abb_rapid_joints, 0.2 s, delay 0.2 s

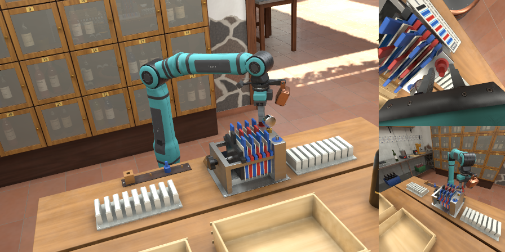R joints -51 -5 89 0 96 -21, 402 413 1112, 0 0 -100, -95 32 0, 36. Base. Camera 1771 101 1829, -89 1 -46, 7 99 -12
MoveAbsJ [-50.5,-5.1,89.2,-0.2,95.6,-21.1], vmax, fine, tool0;
g_MoveTo 35.9;
Set_base [0.0,0.0,0.0];

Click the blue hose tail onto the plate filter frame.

MoveAbsJ [-50.0,-4.1,81.9,0.1,102.4,-20.6], vmax, fine, tool0;
Set_base [0.0,-0.1,0.0];
